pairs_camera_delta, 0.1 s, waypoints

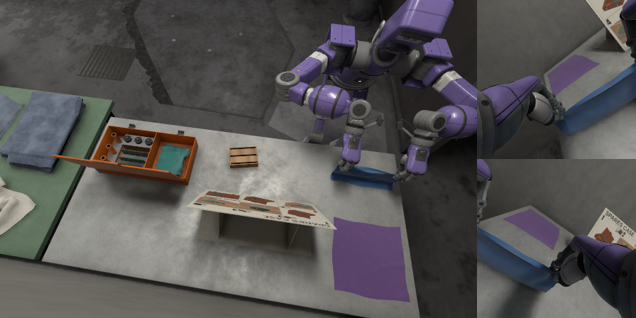R 408 30 959, -3 59 81, -20 79 -58, 0, tips 14 40 124, 24 49 125, 5 49 124, -10 43 56. L 603 66 942, -3 59 81, 20 -79 58, 0, tips 16 -40 125, 26 -50 126, 6 -51 125, -10 -43 56. Base. Camera 955, 1 -46 -89

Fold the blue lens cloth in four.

R: position x=+4 y=-11 z=+29 rotation rx=-2.5 ry=-0.5 rz=+0.3 grip=+1 thumb thumb_x=+5 thumb_y=+32 thumb_z=-17 index index_x=-7 index_y=-17 index_z=-9 middle middle_x=+0 middle_y=-14 middle_z=-9 ring ring_x=+0 ring_y=+0 ring_z=+0 | L: position x=+5 y=-11 z=+28 rotation rx=-0.9 ry=-0.1 rz=+0.0 thumb thumb_x=+4 thumb_y=-35 thumb_z=-18 index index_x=-8 index_y=+18 index_z=-9 middle middle_x=-2 middle_y=+16 middle_z=-9 ring ring_x=+0 ring_y=+0 ring_z=+0 | base forward=+0 left=+0 turn_left=+0.0
